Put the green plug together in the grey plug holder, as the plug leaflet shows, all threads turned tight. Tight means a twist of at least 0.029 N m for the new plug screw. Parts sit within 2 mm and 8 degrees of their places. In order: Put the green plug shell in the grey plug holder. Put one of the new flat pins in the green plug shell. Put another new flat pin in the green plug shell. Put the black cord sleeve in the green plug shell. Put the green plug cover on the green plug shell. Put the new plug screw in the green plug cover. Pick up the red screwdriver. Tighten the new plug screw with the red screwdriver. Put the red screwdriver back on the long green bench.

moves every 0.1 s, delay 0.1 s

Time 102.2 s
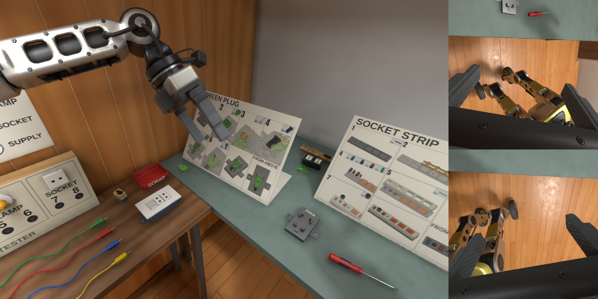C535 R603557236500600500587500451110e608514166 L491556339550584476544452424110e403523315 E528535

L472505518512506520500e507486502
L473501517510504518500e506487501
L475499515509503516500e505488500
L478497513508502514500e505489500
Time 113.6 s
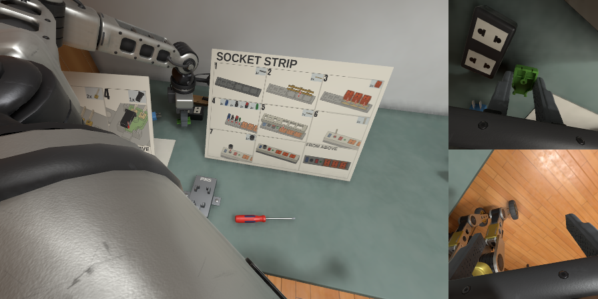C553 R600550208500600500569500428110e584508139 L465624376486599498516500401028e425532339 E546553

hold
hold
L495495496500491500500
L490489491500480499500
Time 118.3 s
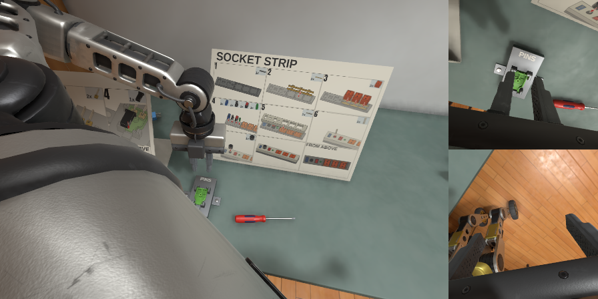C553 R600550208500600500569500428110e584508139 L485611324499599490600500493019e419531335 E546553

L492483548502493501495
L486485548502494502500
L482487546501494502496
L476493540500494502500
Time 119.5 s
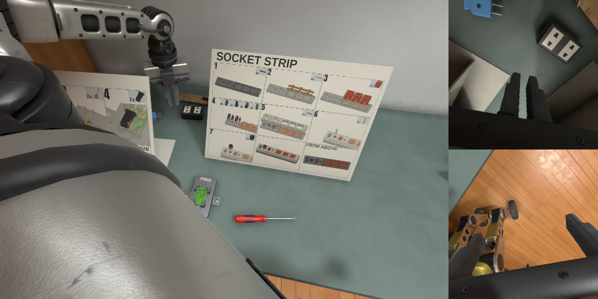C553 R600550208500600500569500428110e585508139 L460607379501600494596501527010e413530331 E546553

L509520547504495501500
L516520544503497501500
L519522536502498501500
L519518528
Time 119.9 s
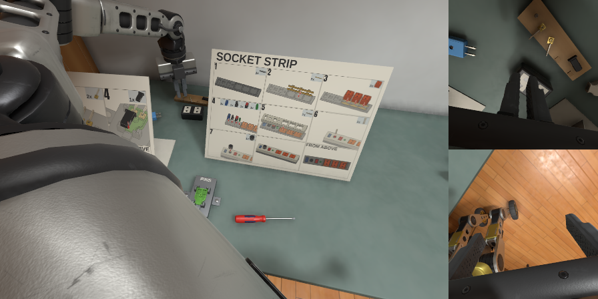C553 R600550208500600500569500428110e584509139 L464616398500600498594500533010e428531341 E546553

L515513518
L509507509
L504502503501500500500
L501500500
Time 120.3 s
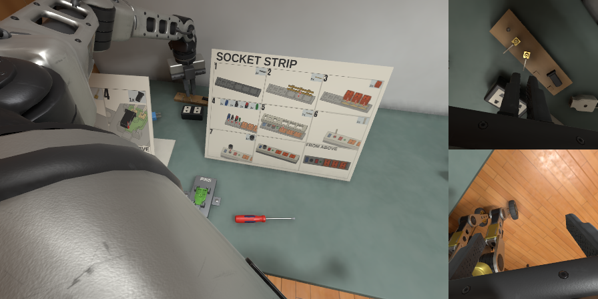C553 R600550208500600500569500428110e584508139 L469620405500600499594500533010e441536345 E546553

hold
L500501500500500500503
L500507500500499500500
L500513500500498500495
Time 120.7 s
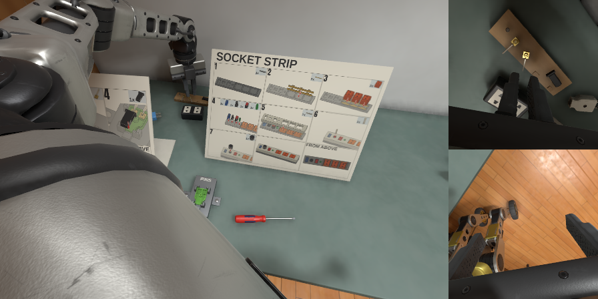C553 R600550208500600500569500428110e584509139 L469621405500600500594500534013e441536345 E546553

L500515500500498500500
L500515500
L500513500500499500500
L500510501
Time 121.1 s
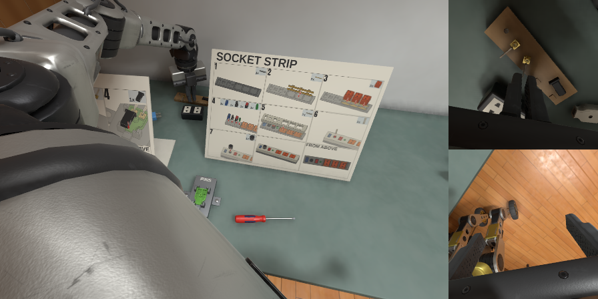C553 R600550208500600500569500428110e585508139 L469627405500600500593500536006e444539346 E546553

L500506500
hold
hold
hold
L500500500500500500493
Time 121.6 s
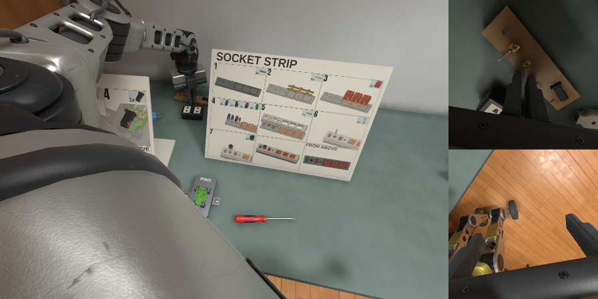C553 R600550208500600500569500428110e585509139 L469629405500600500593500536006e445541346 E546553

hold
hold
hold
L500495500
L500487500
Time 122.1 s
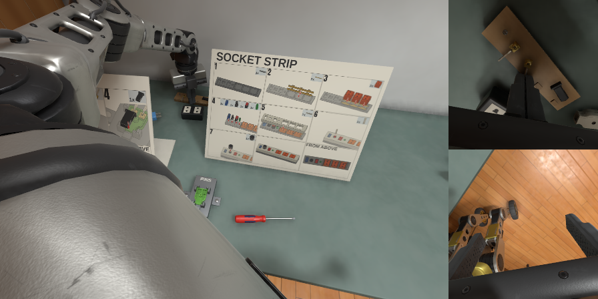C553 R600550208500600500569500428110e584509139 L469629405500600500593500536000e445541346 E546553

L500481500
L500480500
L500484500
hold
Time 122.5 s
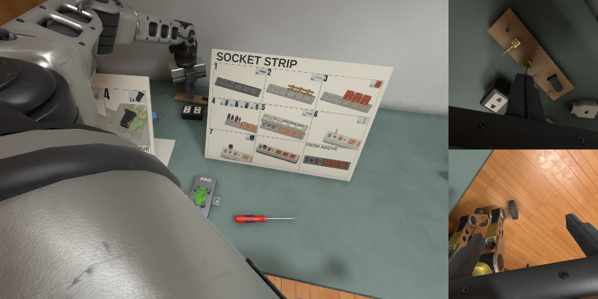C553 R600550208500600500569500428110e585508139 L469622405500600500593500536000e442537346 E546553

hold
L500500500
hold
L499496497500505500500
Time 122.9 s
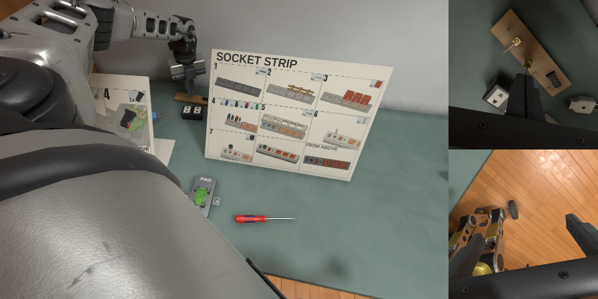C553 R600550208500600500569500428110e584508139 L469620405500600500593500536000e441536345 E546553

L497489490501515500500
L495479482502526500500
L494472475502536501500
L494468471502543501500
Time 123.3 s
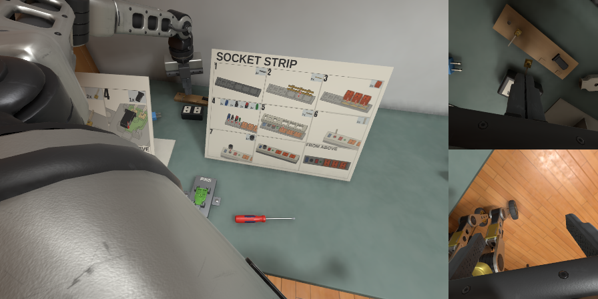C553 R600550208500600500569500428110e585509139 L468614399500600502600500509000e433532343 E546553

L495467469502545501500
L497467467502546502500
L500468466501546503500
L507471464500546503500
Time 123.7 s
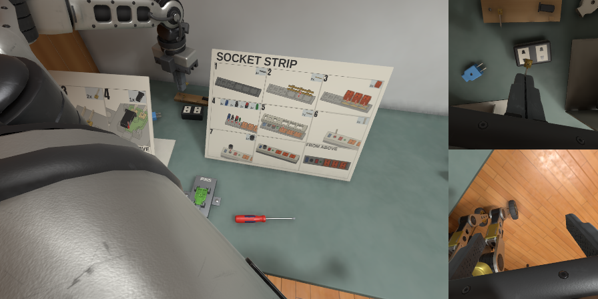C553 R600550208500600500569500428110e585508139 L466600386500600506584504445000e417529334 E546553

L515474462500546503500
L520482459500546504500
L521491457500546504500
L520500456499546503500
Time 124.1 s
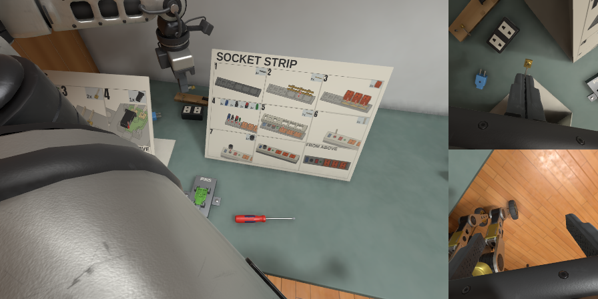C553 R600550208500600500569500428110e585508139 L472590369499600509530508405000e410529329 E546553

L518507455499546502500
L516513456499546502500
L514517457500546502500
L513521458501546502500
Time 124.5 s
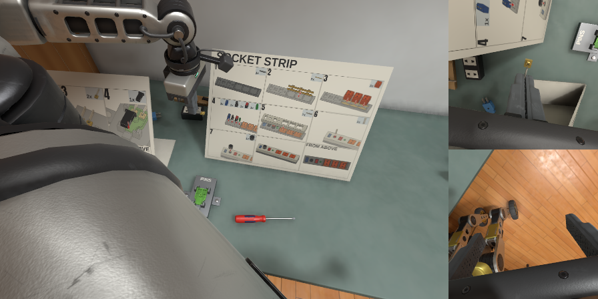C553 R600550208500600500569500428110e585508139 L480594350501600509463509408000e409529328 E546553

L511524459501546503500
L508527461501546504500
L505529465502546504500
L503531468502544504500
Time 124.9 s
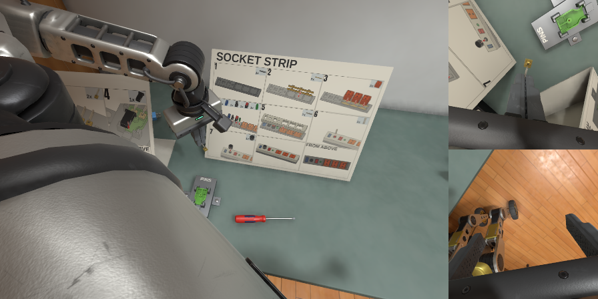C553 R600550208500600500569500428110e584508139 L484604333502599510412507453000e412530330 E546553

L501531471503543504500e517506514
L500528476503537504500e519505514
L499521483503528503500
L498514490502518502500
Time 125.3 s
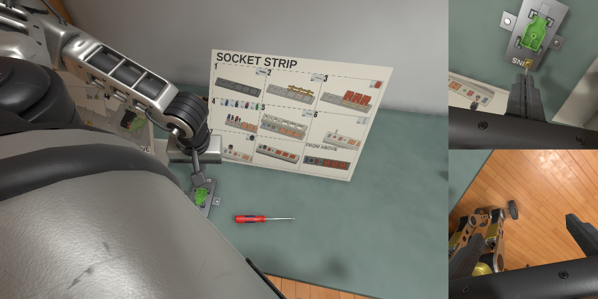C553 R600550208500600500569500428110e585508139 L484617321503599513400502510000e419532336 E546553

L499506495
hold
hold
hold
L499509501
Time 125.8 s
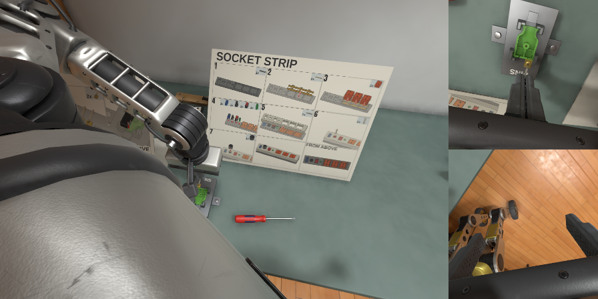C553 R600550208500600500569500428110e584508139 L484619319504599514402501521000e422534337 E546553

L499518500499500501500
L499519499
L500513500
L500507500
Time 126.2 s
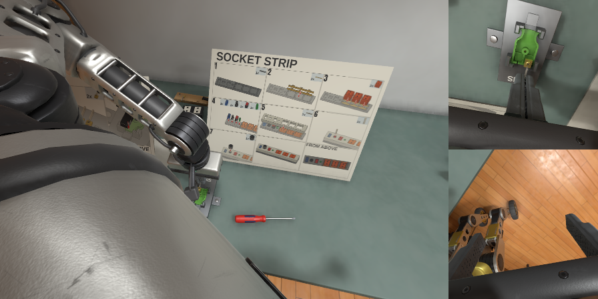C553 R600550208500600500569500428110e584508139 L483625320503599513402500521000e425535339 E546553

Le499505498
L501500500
L501500500
hold
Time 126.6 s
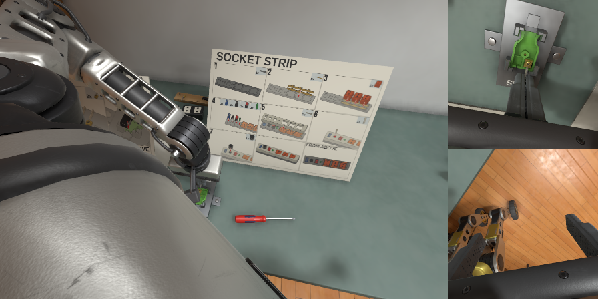C553 R600550208500600500569500428110e585509139 L483627320502599513402500521000e425537339 E546553

L501500501
hold
L500500501
hold
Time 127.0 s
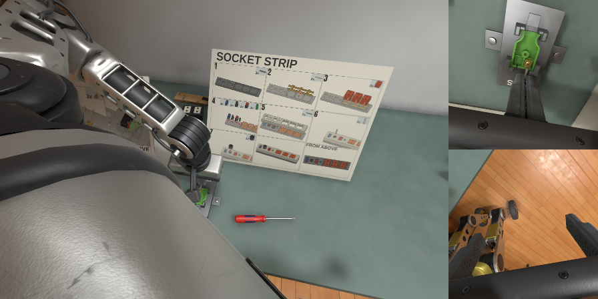C553 R600550208500600500569500428110e585509139 L484627320502599513402500521000e425537339 E546553

L499501501
hold
L498501501
L499501501
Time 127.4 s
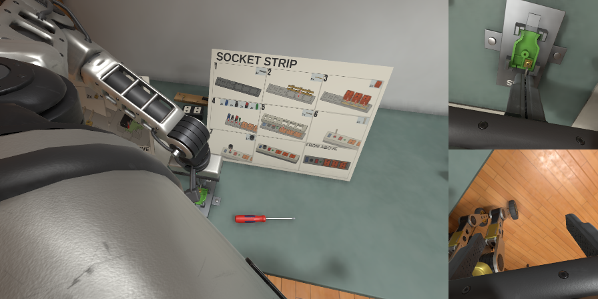C553 R600550208500600500569500428110e585509139 L484627320503599513402500521000e425537339 E546553

L501502500
hold
hold
hold
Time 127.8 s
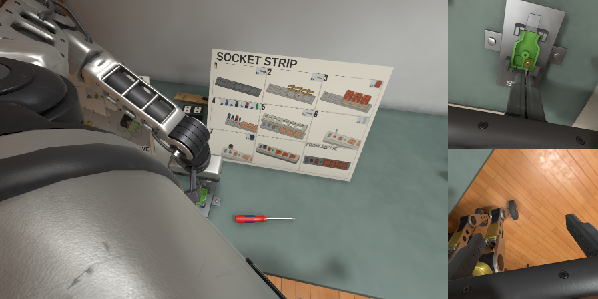C553 R600550208500600500569500428110e585509139 L484627320503599513402500521000e425537339 E546553

hold
L500500501500500500510
L500500501500500500506
L500499500
L500497499
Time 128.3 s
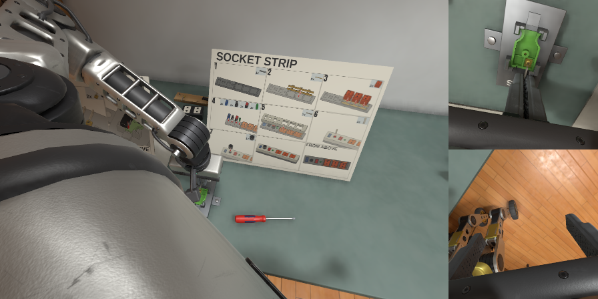C553 R600550208500600500569500428110e585509139 L484627320503599513402500521002e425537339 E546553

L500495500
L500494500
L500493500500500500505
L500485500500499500500
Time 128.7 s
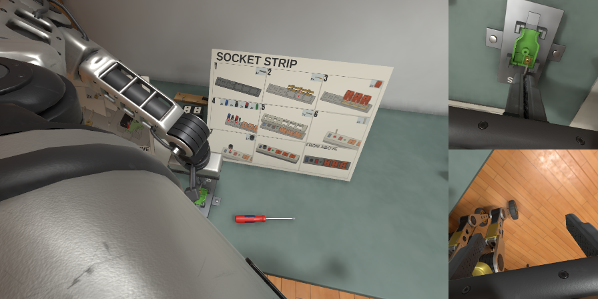C553 R600550208500600500569500428110e585509139 L484625320503599513402500521004e424536338 E546553

L499476504500496500504
L498471517499482498500
L496471530498466496500
L494472538497457495500
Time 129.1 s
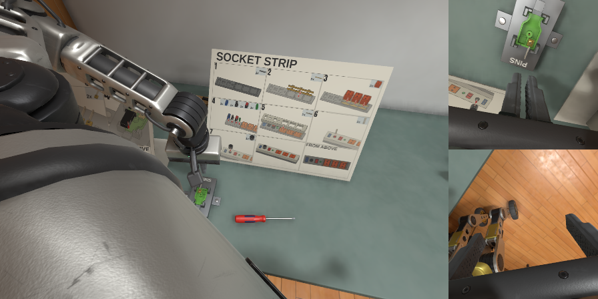C553 R600550208500600500569500428110e585509139 L483615325502599512400502502008e419533335 E546553

L494471541497454495503
L494469543497453496500
L493467543497453496500
L491469544498454496500
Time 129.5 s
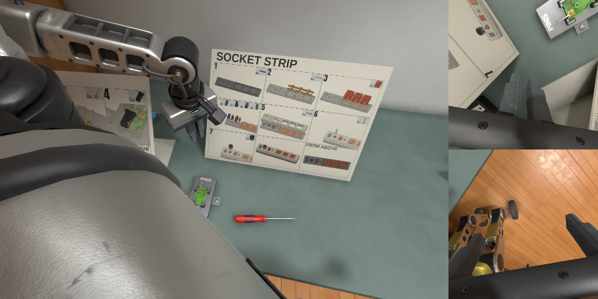C553 R600550208500600500569500428110e585509139 L480602342502600509422507438011e410529329 E546553

L489473546498455497500
L486480549498456498500
L484488550498457498500
L481500548498458498500
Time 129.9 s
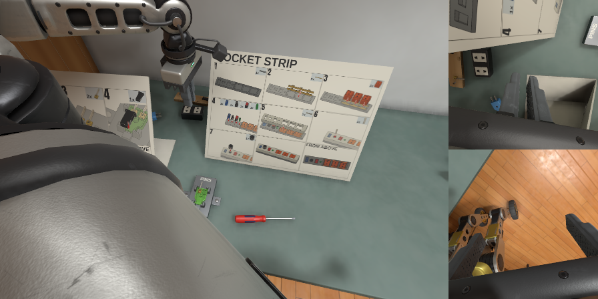C553 R600550208500600500569500428110e584509139 L475591363502600506478506403011e409529328 E546553

L479511546498460498500
L477520544498462499500
L477527541498462500500
L479532540499460500500
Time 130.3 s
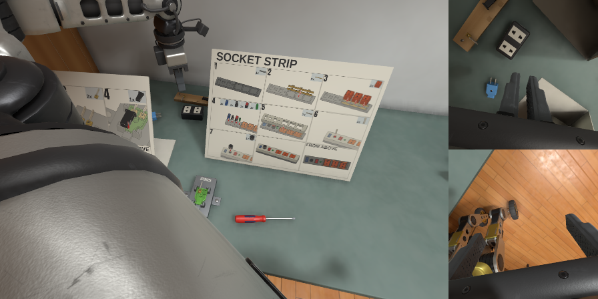C553 R600550208500600500569500428110e585509139 L466596382502600503536502407011e413529331 E546553

Re500501500 L481536538499459500500e524503517
L485539535499458500500
L489537534500459501500
L492534525500466501500
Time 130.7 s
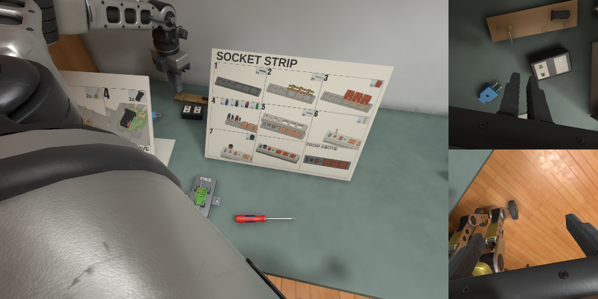C553 R600550208500600500569500428110e585509139 L459611398501600500584499445011e423530338 E546553

L495525517500476501500
L497514508500488501500
L500505502501496500500
hold
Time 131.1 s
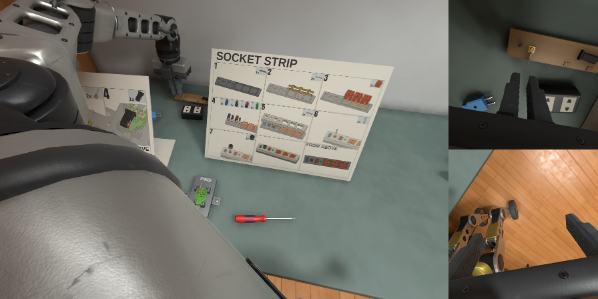C553 R600550208500600500569500428110e585509139 L457620404500600499596500473011e434535343 E546553

L500500500
L500501501
L502507503
L505513504
